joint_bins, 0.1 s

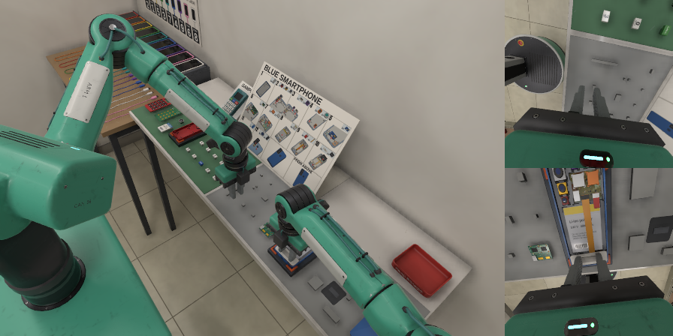R joints 82 22 -89 106 82 -90 81, 503 -14 38, -1 0 -100, 6 -100 0, 27. L joints -55 142 41 118 105 -57 -26, 503 219 65, -1 0 -100, 100 2 -1, 17. Torso joints 605. Base. Camera 138 -329 839, 43 55 -71, 80 -61 1

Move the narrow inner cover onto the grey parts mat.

128 128 128 128 128 128 128 54 128 128 128 128 128 128 128 41 128 128 128 128
